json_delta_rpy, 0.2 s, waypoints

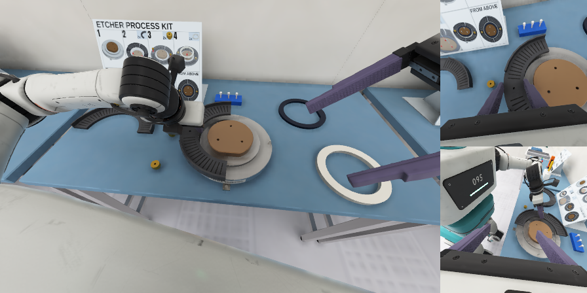R 328 -106 248, -20 73 -65, 96 28 2, 128. L 437 198 78, 52 10 -85, 17 -99 -2, 56. Camera 142 20 412, 59 16 -79, 26 -97 0

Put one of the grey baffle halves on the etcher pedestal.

{"right": {"position": {"x": -0.1, "y": -0.4, "z": 0.0}}, "left": {"position": {"x": -1.1, "y": -1.7, "z": -2.3}, "rotation": {"roll": 0.4, "pitch": 0.0, "yaw": 0.0}, "grip": 0.36}}
